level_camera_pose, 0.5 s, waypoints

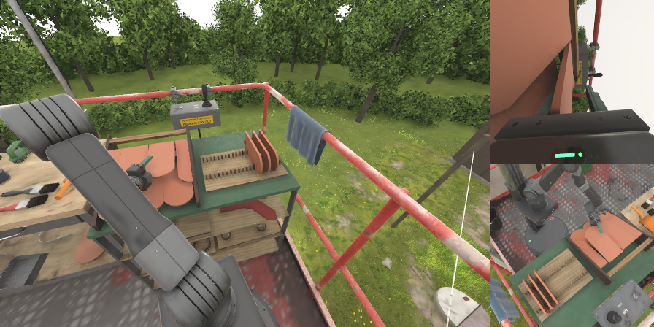R -432 534 616, 10 7 99, -3 -100 8, 53. Base. Camera 694, 0 65 76, 100 0 0
R392633404510507599497400508053 B500500500

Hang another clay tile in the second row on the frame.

R392633404510507599497400508110
